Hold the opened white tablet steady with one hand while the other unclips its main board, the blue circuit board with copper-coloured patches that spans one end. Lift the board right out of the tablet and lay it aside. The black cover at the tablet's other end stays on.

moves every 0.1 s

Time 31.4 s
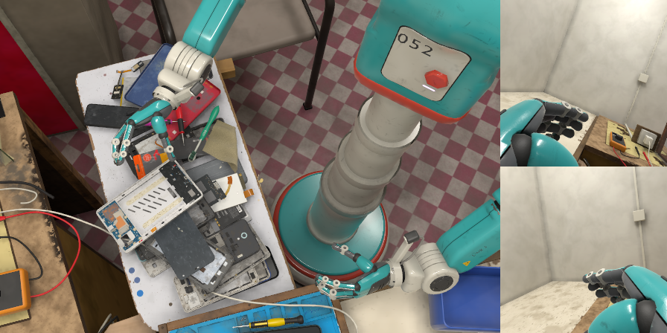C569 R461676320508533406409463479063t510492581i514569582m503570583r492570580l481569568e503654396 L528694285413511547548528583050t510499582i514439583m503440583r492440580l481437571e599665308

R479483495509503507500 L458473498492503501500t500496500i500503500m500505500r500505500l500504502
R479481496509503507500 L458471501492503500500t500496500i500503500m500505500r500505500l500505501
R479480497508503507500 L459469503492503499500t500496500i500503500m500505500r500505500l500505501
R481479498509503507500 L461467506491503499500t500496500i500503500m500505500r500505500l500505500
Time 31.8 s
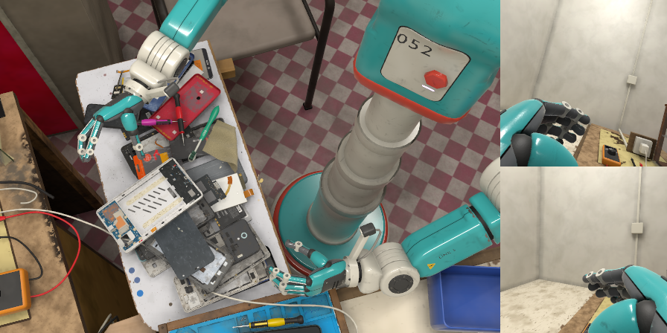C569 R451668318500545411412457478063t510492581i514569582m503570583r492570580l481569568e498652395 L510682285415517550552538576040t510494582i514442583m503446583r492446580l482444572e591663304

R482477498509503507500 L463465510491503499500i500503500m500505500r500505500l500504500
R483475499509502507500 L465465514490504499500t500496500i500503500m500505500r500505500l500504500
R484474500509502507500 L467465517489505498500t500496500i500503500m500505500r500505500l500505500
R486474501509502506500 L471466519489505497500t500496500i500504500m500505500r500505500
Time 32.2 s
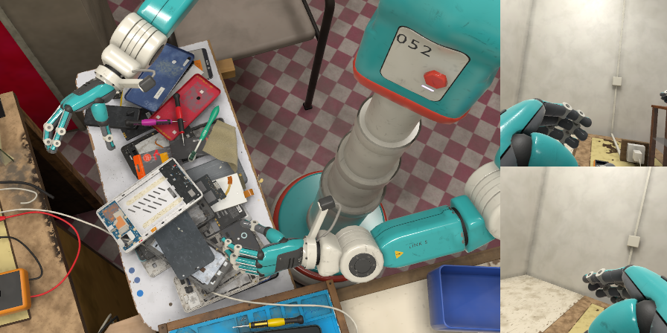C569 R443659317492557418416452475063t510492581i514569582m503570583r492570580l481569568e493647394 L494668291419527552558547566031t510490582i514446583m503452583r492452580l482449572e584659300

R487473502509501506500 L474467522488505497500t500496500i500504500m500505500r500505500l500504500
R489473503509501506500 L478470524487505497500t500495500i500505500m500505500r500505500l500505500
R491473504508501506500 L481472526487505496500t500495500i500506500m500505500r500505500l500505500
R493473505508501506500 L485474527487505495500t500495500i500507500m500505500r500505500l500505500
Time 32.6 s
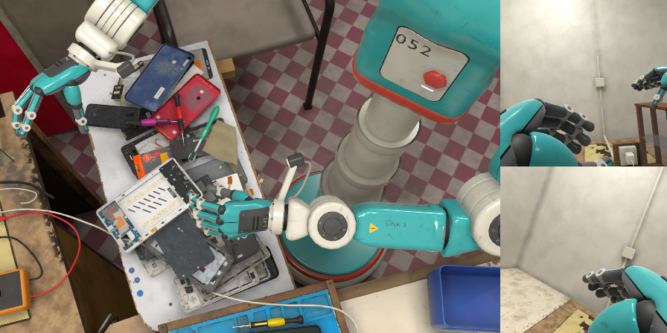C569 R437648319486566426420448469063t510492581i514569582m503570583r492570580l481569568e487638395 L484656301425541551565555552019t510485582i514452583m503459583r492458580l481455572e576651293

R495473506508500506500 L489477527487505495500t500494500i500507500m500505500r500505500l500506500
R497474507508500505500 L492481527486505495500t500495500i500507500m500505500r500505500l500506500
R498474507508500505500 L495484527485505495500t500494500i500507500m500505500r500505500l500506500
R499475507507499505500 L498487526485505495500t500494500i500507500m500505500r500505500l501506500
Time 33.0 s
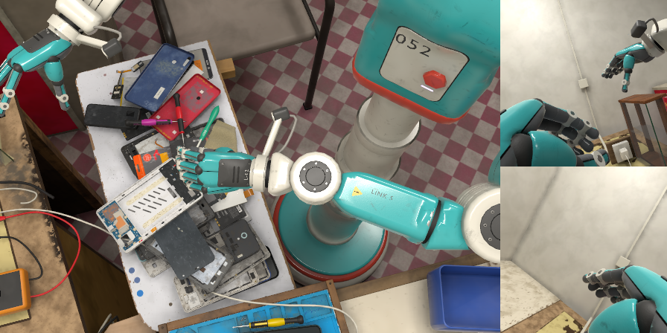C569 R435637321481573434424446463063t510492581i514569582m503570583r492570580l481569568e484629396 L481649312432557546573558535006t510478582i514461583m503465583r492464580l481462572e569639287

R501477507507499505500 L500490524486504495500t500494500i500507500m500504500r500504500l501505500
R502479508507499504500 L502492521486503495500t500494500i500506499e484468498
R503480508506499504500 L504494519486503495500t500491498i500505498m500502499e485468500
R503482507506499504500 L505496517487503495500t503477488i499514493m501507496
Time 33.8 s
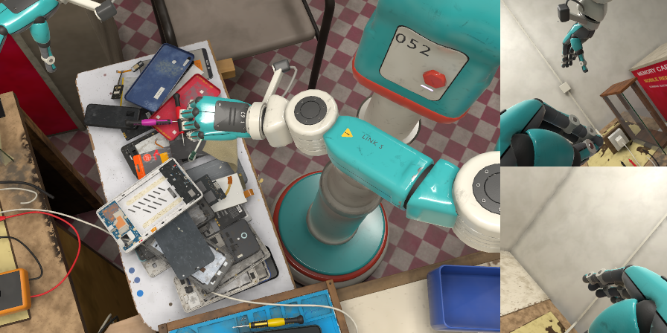C569 R435626326476579444430446454063t510492581i514569582m503570583r492570580l481569568e483625397 L482647324442575531581557513000t509469581i514468582m503468582r492468580l482466572e561620286

Lt501499499
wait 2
Li500503499
R503499501 L504499501
hold
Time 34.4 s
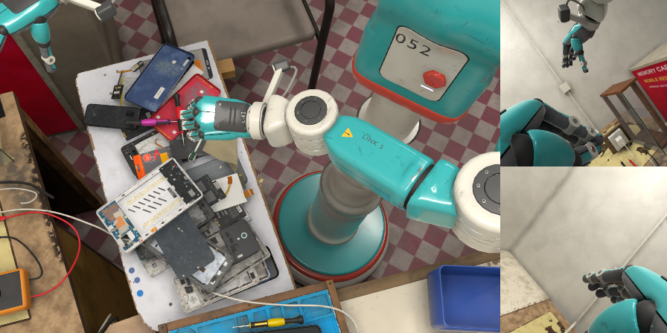C569 R435626326476579444430446454063t510492581i514569582m503570583r492570580l481569568e483625397 L482647324442575531581557513000t509470581i515468583m503468583r492468580l482466572e561620286

R503498501
Lt500498499
hold
Lt500497499
hold
Ri499500500m500492501r500496501l500499500
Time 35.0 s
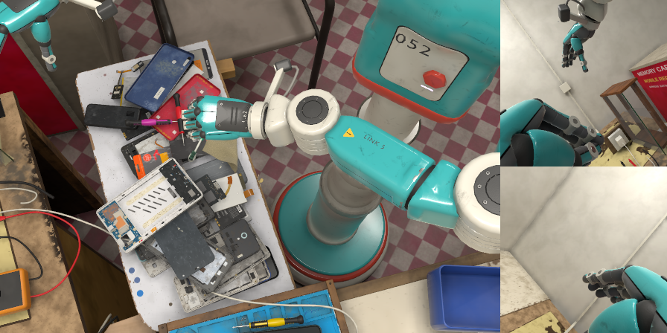C569 R435626326476579444430446454063t510492581i514569582m503570583r492570580l481569568e483625397 L482647324442575531581557513000t509471581i515468583m503468583r492468580l482466572e561620286

Ri497500499m500472492r500478499l501488504
Rt500500498i497500498m501462476r501460483l503468500
Rt500499498i497500498m501471470r501464468l505459483
Rt500500498m501486477r502480466l503471470
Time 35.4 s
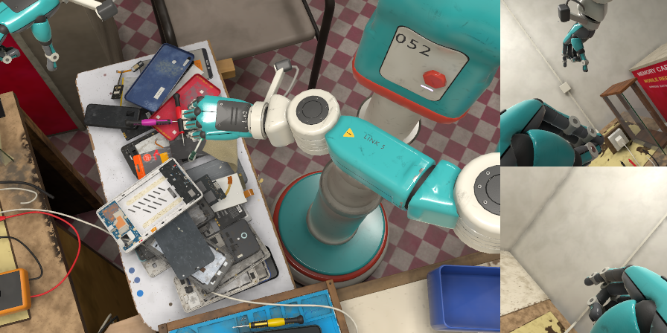C569 R435626326476579444430446454047t510493580i510568581m504531557r493528557l485530561e483625397 L482647324442575531581557513000t509471581i515468583m503468583r492468580l482466572e561620286

Rr501495479l501489473
Rm500499495l500500486
Rm500500497l501500496
Rl501500498
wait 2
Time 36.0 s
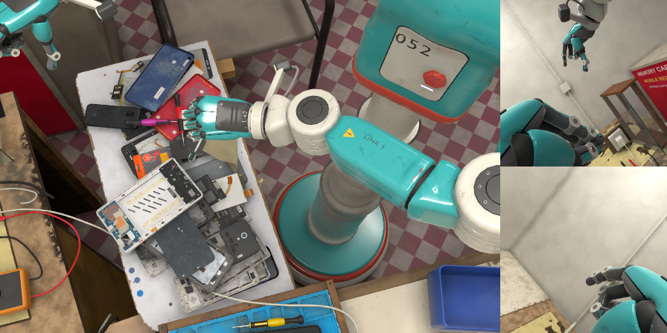C569 R435626326476579444430446454046t510493579i510569580m504529550r494526544l486526539e483625397 L482647324442575531581557513000t509471581i515468583m503468583r492468580l482466572e561620286

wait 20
R502501500 L502501500
R502504500e499505498 L502504500e500511501
R503509501e499513497 L502509500e501520500
R503513501e499519497 L502513500e500525500
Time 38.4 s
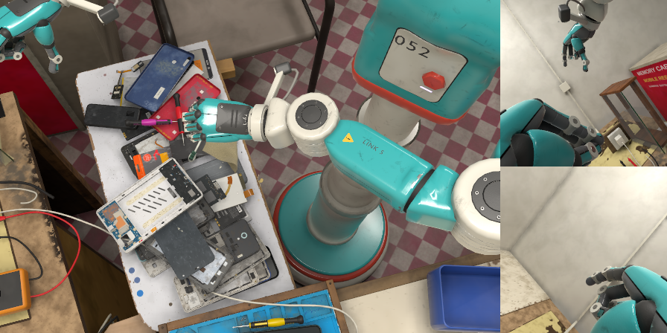C569 R435628326476579444430446454046t510493579i510569580m504529550r494526544l486526539e484628397 L482649323442575531581557513000t509471581i515468583m503468583r492468580l482466572e562624286

R502516500e498522496 L502516501e500529501
R502520500e499524496 L502520501e500532501
R502524501e500526497 L502524500e500535502
R502526501e500528497 L502526500e500536503
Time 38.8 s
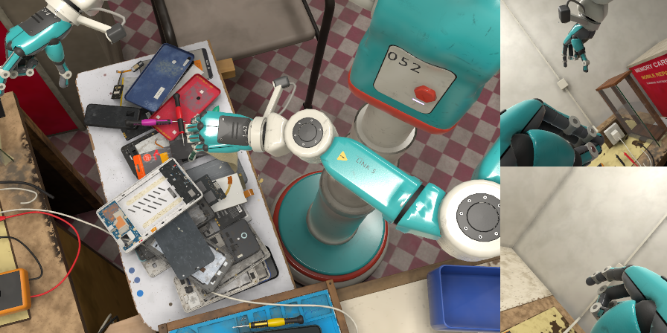C569 R435637326476579444430446454046t510493579i510569580m504529550r494526544l486526539e484639396 L482658323442575531581557513000t509471581i515468583m503468583r492468580l482466572e562638286

R502523500e499526496 L502523501e500531502
R502519500e499523497 L502521501e499527502
R502517501e499521497 L502518500e499524501
R502519501e499521498 L502519500e499525501
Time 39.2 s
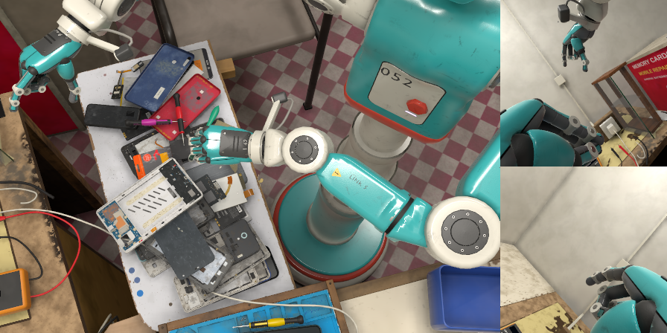C569 R435646326476579444430446454046t510493579i510569580m504529550r494526544l486526539e484650395 L482667323442575531581557513000t509471581i515468583m503468583r492468580l482466572e563650286

R502520501e499523497 L502520501e498526501
R502520501e499523497 L501520501e498526501
R502520500e499523497 L501520501e498526502
R502520500e499523497 L502520500e499526501
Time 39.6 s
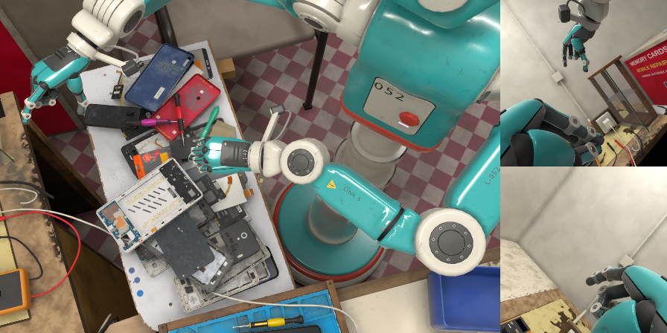C569 R435654326476579444430446454046t510493579i510569580m504529550r494526544l486526539e484660394 L482675324442575531581557513000t509471581i515468583m503468583r492468580l482466572e563662287

R502519501e499523497 L502520500e499525501
R502518501e499522497 L502519500e498524501
R502518501e499521497 L502518501500500499500e498524501
R502520501e499522497 L502520501e498526502
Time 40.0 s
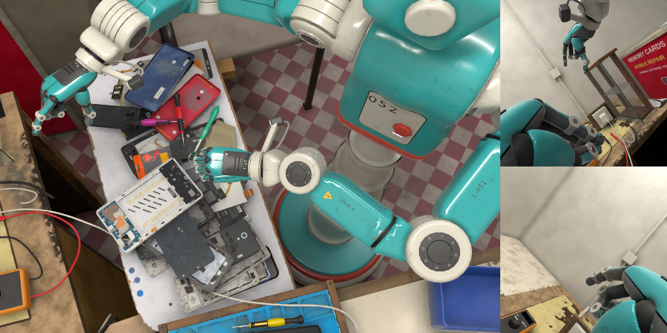C569 R435664326476579444430446454046t510493579i510569580m504529550r494526544l486526539e484670393 L482685323442576531581557513000t509471581i515468583m503468583r492468580l482466572e563672287

R502520500e499523497 L502521501i499502499e499526501
R502519500e498522497 L502520501e498525501
R502520500e499523497 L501520500e498526501
R502521501e499524497 L501521500e499527501
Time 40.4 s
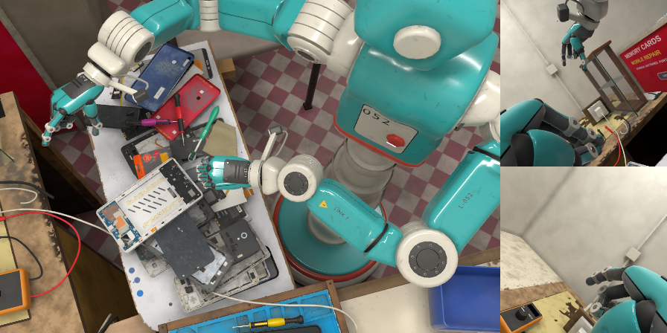C569 R435673326476579444430446454046t510493579i510569580m504529550r494526544l486526539e484681392 L482694324442576531581556513000t509471581i515469582m503468583r492468580l482466572e563684287

R502521501e499525496 L502521500e499527501
R502521501e499524496 L502521501e499527501
R502521501e499524496 L502521501t501497499e499528502
R502520501e499523496 L502520501e499527502
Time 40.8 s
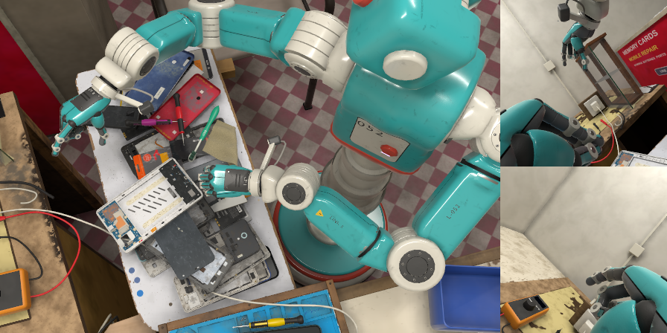C569 R435682326476579444430446454046t510493579i510569580m504529550r494526544l486526539e484692391 L482703324442576531581556513000t509471581i515469582m503468583r492468580l482466572e563696287

R502520500e499523496 L501520500e499526502
R502519500e499522496 L501519500e498525502
R502518501e498521496 L502519501e498525501
R502519501e498523496 L502519501t500497498e498527502
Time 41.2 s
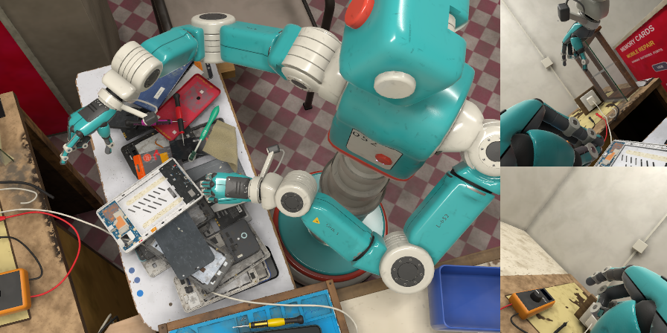C569 R435691326476579444430446454046t510493579i510569580m504529550r494526544l486526539e484702390 L482712324443576531582556513000t509471581i515469582m503468583r492468580l482466572e563707288

R502519501e498524495 L501519500e498529503
R501516501e497523495 L501517501500500501500e497527503
R501512501e497518495 L502513501t500497499i501500500e497523502
R502508501e498513496 L502508501e498517504
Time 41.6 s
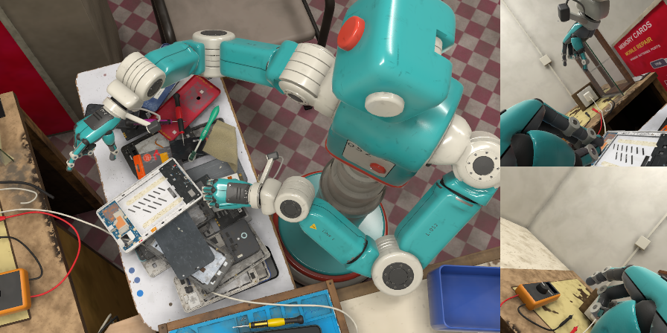C569 R435698326476579444430446454046t510493579i510569580m504529550r494526544l486526539e483712388 L482719324442575531581557513000t509471580i515469582m503468583r492468580l482466572e562719289

Re499507497 L502504500e499510505
Le500504504
R502500500
L501500501i499501500
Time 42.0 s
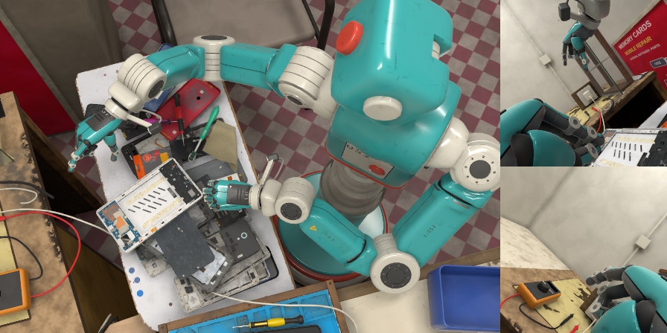C569 R435699326475579444430446454046t510493579i510569580m504529550r494526544l486526539e483713387 L482720324442575531581557513000t509471581i516469582m503468583r492468580l482466572e562721290

hold
hold
R500512497506500497500t500502499i500496497 L496502500e495495499
R498524494513500494500t500505497i500491493 L490505499e491491498
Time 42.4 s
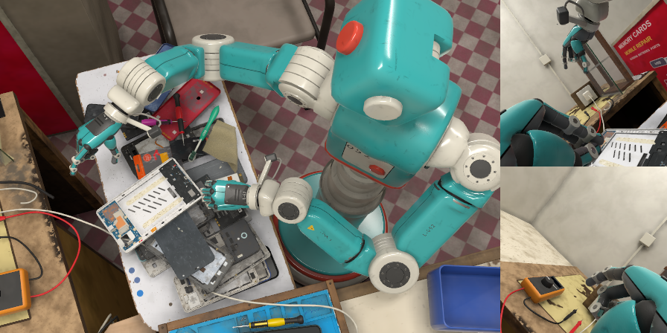C569 R435703325478583449428451451044t510494579i510566579m504529550r494526544l486526539e483713387 L481721324442575531581557513000t509471581i515468583m503468583r492468580l482466572e561721290

R497529493516500494500t500504496i500496496 L487507499e489489499
R498529492516500494500t500504496i500496495 L487507499e489489500
R499529492515500493500t500504496 L487507500e489489501
R499529492515500493500t500506499i500496500 L487507500e488489502
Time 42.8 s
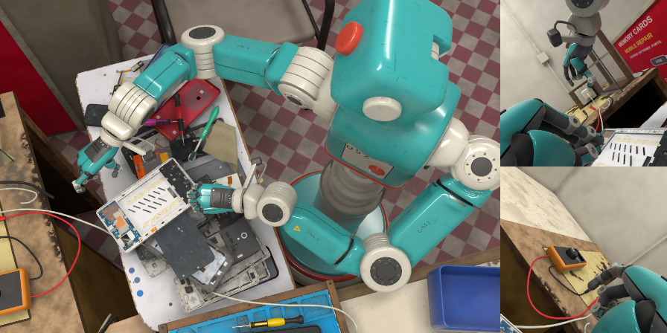C569 R434714322485593467425468443036t510499575i510560573m504529550r494526544l486526539e480707387 L475724323442575531581557513000t509471581i515468583m503468583r492468580l482466572e557717290

R498528492515500494500t501517499i502485497m500500498r500500498l500500499 L488506500500499500500e489489503
R498527494515500494500t500501498i500500499m500500499r500501500l499500500e488477488 L488506499e489490505
R497527496515501494500t500497498i500504499l500500501e491496481 L488506499i499502499
R498528496515501494500r500500501l500500501e494515474 L488506499
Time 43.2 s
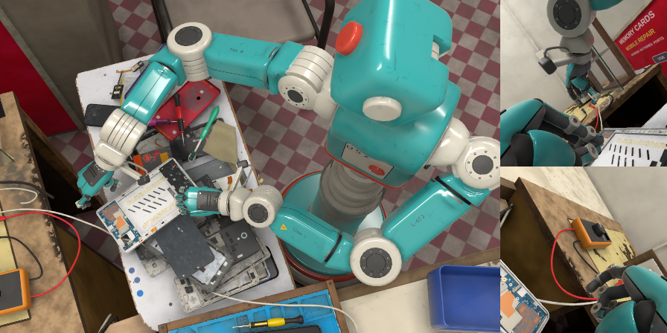C569 R432728320495599491422491438030t510504573i510558573m504529548r494527544l486526540e475700382 L468727322442575530581557514000t509471581i515468583m503468583r492468580l482466572e553713292

R501520495510500496500 L492504500
R503508497504499498500
hold
hold
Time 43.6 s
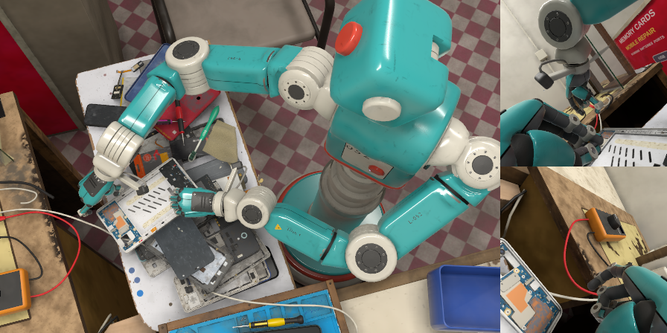C569 R432732319498600497422497437032t510502572i510560573m504529548r494526544l486526540e474704377 L467728322442575530581557514000t509471581i515468583m503468583r492468580l482466572e551713294

hold
R502503501500500501500 L492518505
R501508501 L484534509500501500500
R501510501 L489532508
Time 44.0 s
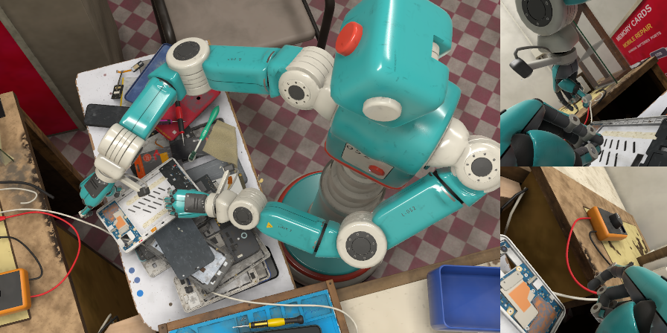C569 R432734319498600497422497437032t510502572i510560573m504529548r494526544l486526540e475704377 L462737325442576531581557513000t509471581i515468583m503468583r492468580l482466572e549715300

R502510501 L498520503
R502509501 L502512500
R502509501 L503508500
R502509501 L502505501
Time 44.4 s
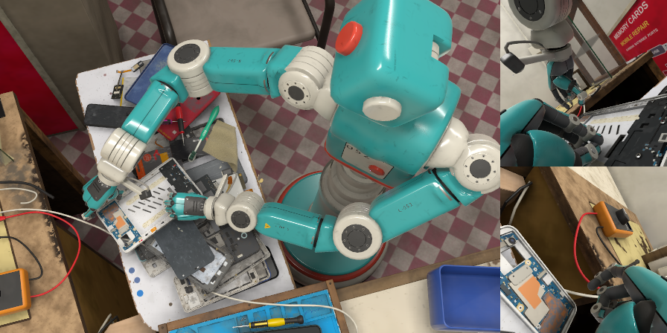C569 R432738319497600497422496437032t510502572i510560573m504529548r494526544l486526540e475706377 L462742325442575531581557513000t509471581i515468583m503468583r492467581l482466572e548717304

R501509501 L502505500
R500506501
Lm500503499l500501500
Lr500502499l500504500
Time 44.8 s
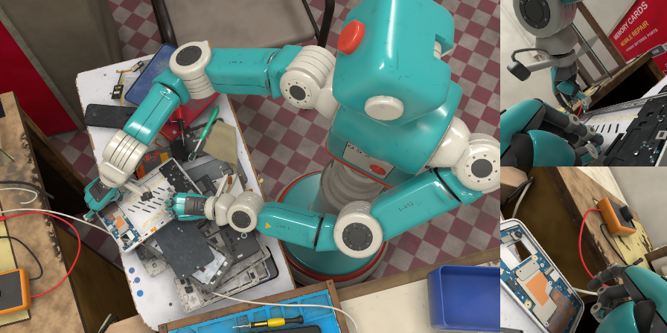C569 R432740319497600497422496437032t510502572i510560573m504529548r494526544l486526540e475707376 L462742325442575531581557513000t509471581i515468583m502468583r492466581l482467572e548717304

R501499500500499501500 Li499503499
hold
R502499501500500500500 Lr500501500
L502504500i500503499
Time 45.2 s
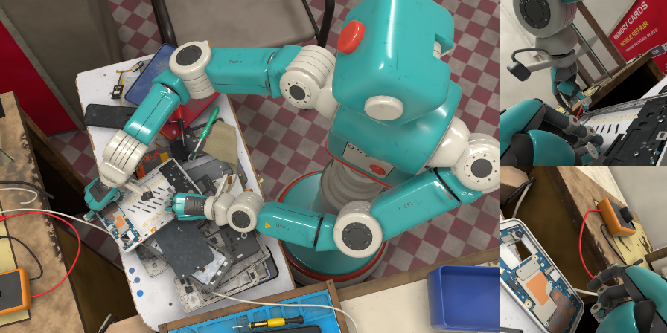C569 R432740319497600497423496437032t510502572i510560573m504529548r494526544l486526540e475707376 L462742325442575531581557513000t509471581i514468583m502468583r492466580l482470572e548717304

hold
hold
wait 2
R500499500
hold
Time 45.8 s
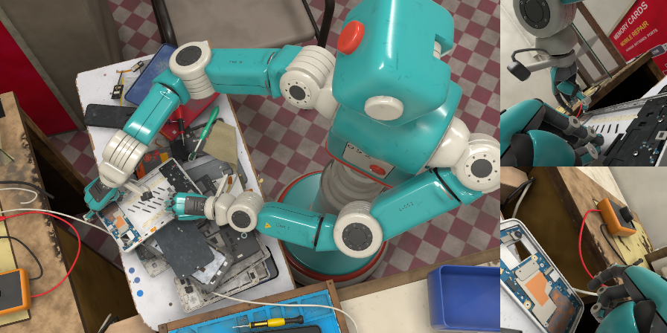C569 R431740319497600497423496437032t510502572i510560573m504529548r494526544l486526540e475707376 L462742325442575531581557513000t509471581i515468582m502468583r491465580l482470572e548717304

hold
hold
R501504501
R501508501499500500500
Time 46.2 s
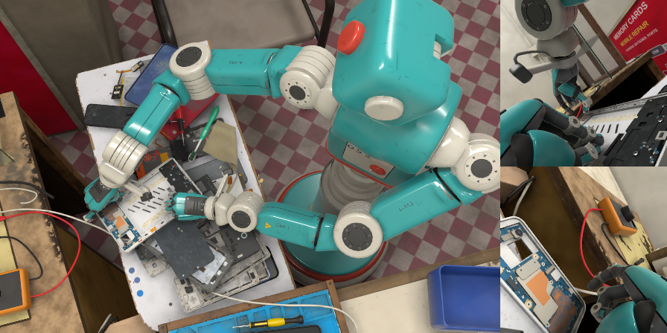C569 R431742319497600497423496437032t510502572i510560573m504529548r494526544l486526540e476708376 L462742325442575531581557513000t509471581i515468582m502468583r491465580l482470572e548717304

R501508501
R501506501
R501504500
R501502500
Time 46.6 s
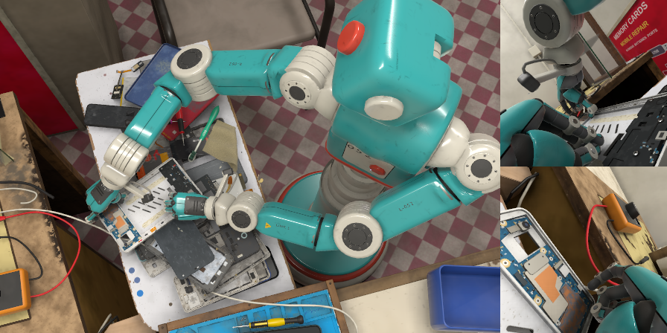C569 R431744319497600497423496437033t510502572i510560573m504529548r494526544l486526540e476709376 L462742325442575531581557513000t509471581i515468582m502468583r491465580l482470572e548717304

Lt501497499
Li499503499
Rt500504500i500495500
Rt500510500
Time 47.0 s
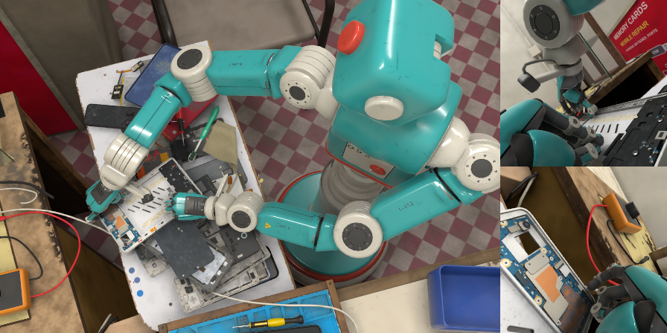C569 R431744319497600497423496437032t510502572i510559573m504529548r494526544l486526540e476709376 L462742325442575531581557513000t509471581i515468582m502468583r491465580l482470572e548717304

Ri500495500
Rt500504500i500501500
Rt500499500i500497500
Rt500503499i501493499m500500499r500500498l500500498
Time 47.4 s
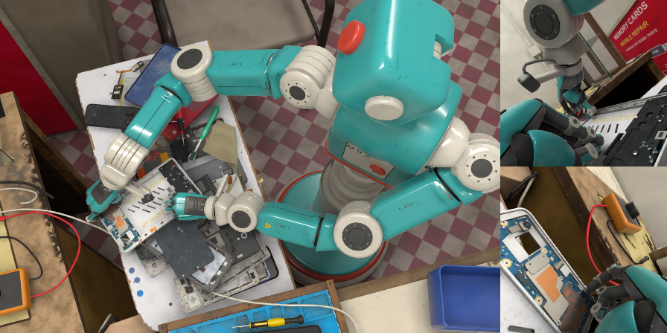C569 R431744319497600497423496437025t510508572i510557573m504529548r494526544l486526540e476709376 L462742325442575531581557513000t509471581i515468582m502468583r491465581l482470572e548717304

Rm501500498 Li499502499
Rt500505499r500500498l501500498 Lt500497499
Rt500505500i500493499m500500498r500500498l501500498
Rm500500498r500500498
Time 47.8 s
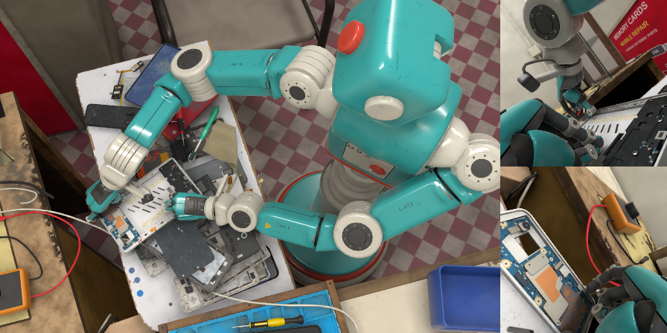C569 R431744319497600497423496437024t510508572i510555572m504529546r494526541l486526537e476709376 L462742325442575531581557513000t508471581i514470582m502468583r491465580l482470572e548717304

Rm500500498 Lt501497499
Ri501493499l500501499 Li500501500
Rm500500499r500501499
hold
hold
hold
hold
hold
hold
hold
hold
hold
hold
hold
Lt500498499
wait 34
R501500501502500498500
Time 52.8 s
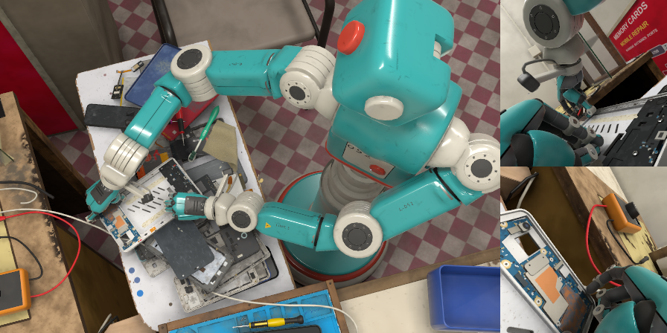C569 R431744319497600497423496437024t510508572i510555573m504529544r494527539l486527536e476709376 L462742325442575531581557513000t508471581i514468582m502468583r491465580l482470572e548717304

R501499500503500496500
R501499500505500495500t500505500
R501498500506500493500t500506499i501492498m500500499r500501499l500500499
R501497500507500491500t500508499i501491498
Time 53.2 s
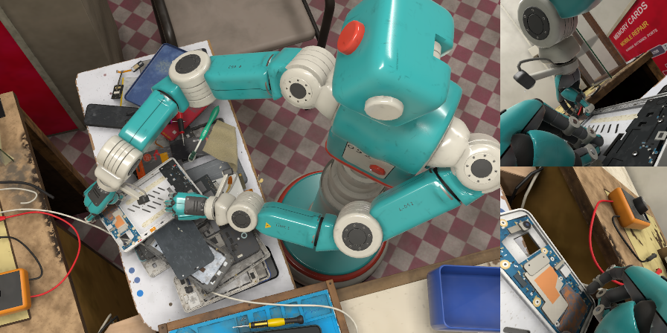C569 R431744319505600503422506437024t510508573i510555572m504529544r494527539l486527536e475709372 L462742325442575531581557513000t508471581i514468582m502468583r491465580l482470572e548717304

R501497500508500490500m500500498r500500498
R501497500508500490500r499500498l500501499
R501497500507499491500m500501499
R501498500505497494500m500501499
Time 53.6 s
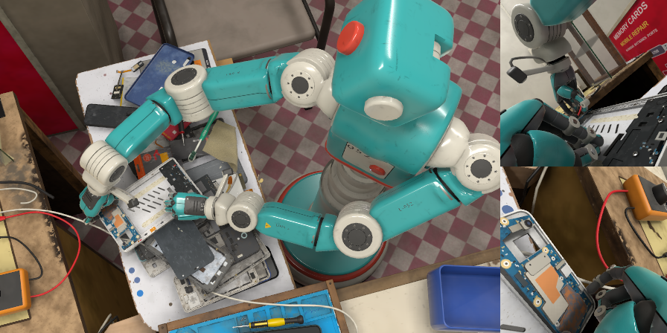C569 R431743319519597514425524438024t510508573i510555572m504529542r493528537l486527534e474708364 L462742325442575531581557513000t508471581i514468582m502468583r491465580l482470572e548717304

R501499501504494497500
R501499502502491499500r500501500
R500499502501490499500i501491499
R500500502500490500500
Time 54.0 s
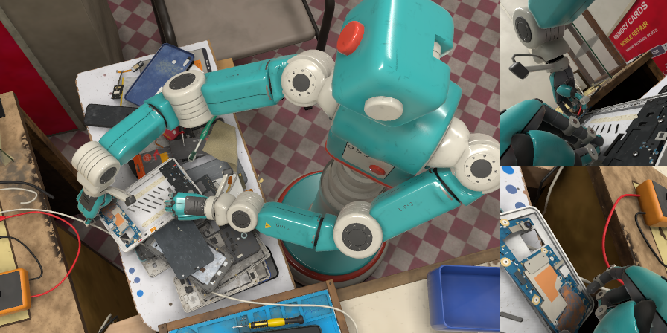C569 R431742319520596519432528432025t511508573i510555572m504530541r493528537l486528534e473707361 L462742325442575531581557513000t508471581i514468582m502468583r491465580l482470572e548717304

R500500502500490500500
R501500501500493500500
Rt498508498
Rt497508498
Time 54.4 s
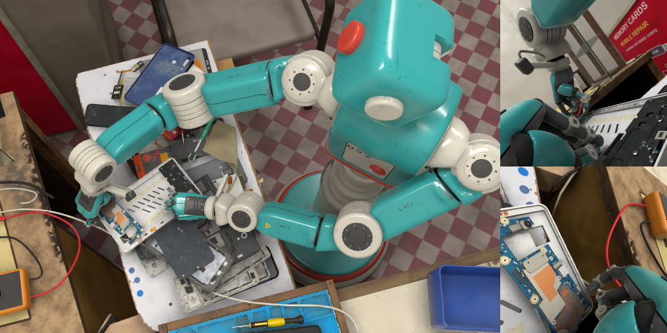C569 R430742319518596522440528425026t512507573i510556573m504530541r493529537l486528534e473707361 L462742325442575531581557513000t508471580i514468582m502468583r491465581l482470572e548717304

Ri502490498
hold
hold
Rt497509498
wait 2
